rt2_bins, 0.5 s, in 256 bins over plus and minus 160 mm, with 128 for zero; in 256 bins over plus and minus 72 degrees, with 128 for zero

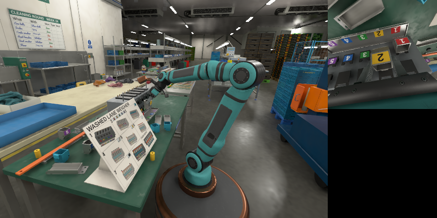R 429 273 170, 26 51 -82, -89 45 0, 49. Base. Camera -708 437 531, 91 -23 -34, -24 -97 2

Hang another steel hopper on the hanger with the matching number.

0 133 136 115 128 128 128 164 128 128 128
